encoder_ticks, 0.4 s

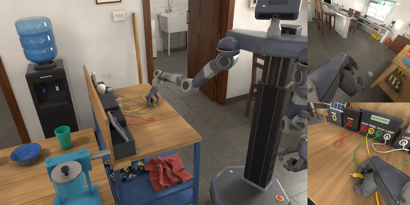R joints 76 51 26 37 22 -101 -69, 258 -645 -3, 9 43 -90, 98 -20 0, 3, tips 18 33 106, 18 59 109, 6 43 74, -10 40 66, -21 39 60. L joints 42 -6 -8 127 34 -68 33, 450 269 151, 58 -58 -57, -71 -70 0, 12, tips 17 -28 107, 18 -67 107, 6 -43 74, -10 -40 66, -22 -40 59. Torso joints 564. Base. Camera 1265 475 815, -59 -66 -46, -73 69 -6
2917,2629,2346,2471,2293,900,1258,3,18,33,106,18,59,109,6,43,74,-10,40,66,-21,39,60,2528,1975,1952,3491,2440,1277,2425,12,17,-28,107,18,-67,107,6,-43,74,-10,-40,66,-22,-40,59,564,0,0,2048

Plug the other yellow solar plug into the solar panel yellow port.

2887,2606,2358,2572,2303,854,1312,0,19,50,97,21,42,98,6,43,71,-10,40,63,-21,39,57,2529,1975,1953,3491,2442,1276,2424,13,17,-28,107,17,-67,107,6,-43,74,-10,-40,66,-21,-40,58,564,0,0,2048
